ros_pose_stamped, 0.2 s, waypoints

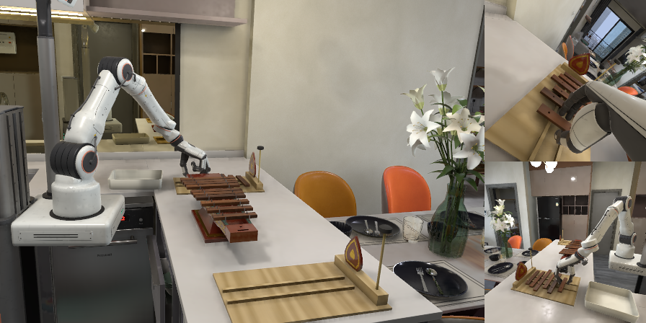R 447 544 43, 3 1 -100, 99 16 3, 33, tips 21 39 177, 33 94 178, 9 94 178, -14 57 94, -30 56 84. Base. Camera 444 -1320 589, 12 96 -24, 99 -11 5
pose: {position: {x: 0.4471, y: 0.5443, z: 0.0429}, orientation: {x: 0.648, y: 0.761, z: 0.014, w: 0.010}}
gripper: {position: 0.0333}
thumb: {thumb_x: 0.0208, thumb_y: 0.0393, thumb_z: 0.1768}
index: {index_x: 0.0333, index_y: 0.0939, index_z: 0.1779}
middle: {middle_x: 0.0088, middle_y: 0.0938, middle_z: 0.1781}
ring: {ring_x: -0.0139, ring_y: 0.0571, ring_z: 0.0937}
little: {little_x: -0.0299, little_y: 0.0558, little_z: 0.0842}
base: {forward: 0.0000, left: 0.0000, turn_left: 0.000}

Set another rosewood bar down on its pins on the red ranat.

pose: {position: {x: 0.4417, y: 0.5438, z: 0.0426}, orientation: {x: 0.648, y: 0.761, z: 0.013, w: 0.010}}
gripper: {position: 0.0330}
thumb: {thumb_x: 0.0212, thumb_y: 0.0404, thumb_z: 0.1756}
index: {index_x: 0.0332, index_y: 0.0939, index_z: 0.1778}
middle: {middle_x: 0.0088, middle_y: 0.0932, middle_z: 0.1777}
ring: {ring_x: -0.0140, ring_y: 0.0572, ring_z: 0.0939}
little: {little_x: -0.0301, little_y: 0.0559, little_z: 0.0838}
base: {forward: -0.0002, left: -0.0005, turn_left: 0.000}
